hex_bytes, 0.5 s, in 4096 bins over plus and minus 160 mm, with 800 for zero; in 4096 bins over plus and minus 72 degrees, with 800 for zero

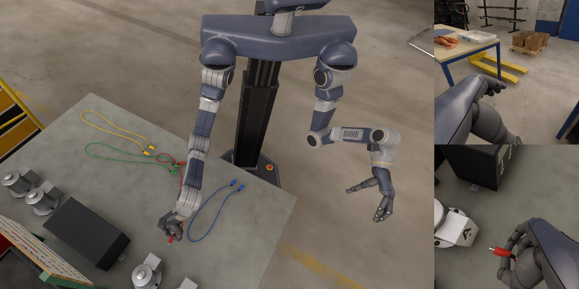R -150 957 239, 13 83 -54, -78 42 46, 2, tips 18 34 106, 19 57 108, 6 45 62, -10 44 55, -22 42 51. L 497 801 312, -51 77 -37, -43 14 89, 96, tips 15 12 123, 21 -106 124, 4 -106 125, -13 -107 122, -28 -104 102. Base. Camera 1838, 1 82 57, 100 -1 0

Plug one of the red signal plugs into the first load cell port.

9688D398A7EA7F1833FFD80D83F7DC8077CE7CC80080080E8008008008008008008027FD804800800800000800800800800800800800800800800800800800800800800800800
